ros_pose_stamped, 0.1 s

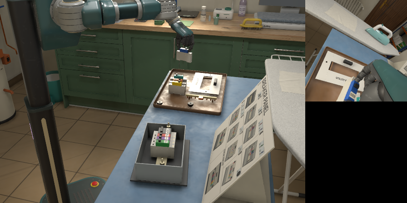R 634 -21 175, 0 1 -100, 51 -86 -1, 26, tips 15 18 124, 15 72 125, 7 45 63, -10 42 56, -22 42 51. Base. Camera -200 -1265 695, 41 78 -48, 88 -47 -1
pose: {position: {x: 0.6341, y: -0.0205, z: 0.1747}, orientation: {x: -0.965, y: -0.263, z: -0.001, w: 0.004}}
gripper: {position: 0.0257}
thumb: {thumb_x: 0.0148, thumb_y: 0.0178, thumb_z: 0.1245}
index: {index_x: 0.0145, index_y: 0.0722, index_z: 0.1253}
middle: {middle_x: 0.0067, middle_y: 0.0448, middle_z: 0.0627}
ring: {ring_x: -0.0097, ring_y: 0.0420, ring_z: 0.0560}
little: {little_x: -0.0220, little_y: 0.0418, little_z: 0.0510}
base: {forward: 0.0000, left: 0.0000, turn_left: 0.000}

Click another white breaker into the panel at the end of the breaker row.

pose: {position: {x: 0.5953, y: -0.0733, z: 0.1752}, orientation: {x: -0.993, y: -0.118, z: 0.005, w: 0.002}}
gripper: {position: 0.0105}
thumb: {thumb_x: 0.0160, thumb_y: 0.0361, thumb_z: 0.1212}
index: {index_x: 0.0170, index_y: 0.0541, index_z: 0.1212}
middle: {middle_x: 0.0068, middle_y: 0.0448, middle_z: 0.0627}
ring: {ring_x: -0.0098, ring_y: 0.0422, ring_z: 0.0559}
little: {little_x: -0.0216, little_y: 0.0418, little_z: 0.0509}
base: {forward: 0.0001, left: 0.0000, turn_left: 0.000}
